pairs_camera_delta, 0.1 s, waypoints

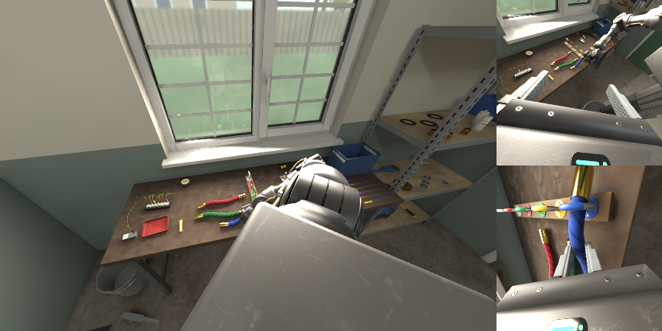R 7 266 881, -2 24 97, 39 89 -22, 23. L -461 148 278, 60 -3 80, 74 39 -54, 110. Camera 834, 0 -76 -64

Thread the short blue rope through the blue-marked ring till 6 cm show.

R: position x=+35 y=-1 z=+12 rotation rx=-0.2 ry=-1.0 rz=+1.0 grip=-23 | L: position x=+0 y=+0 z=+0
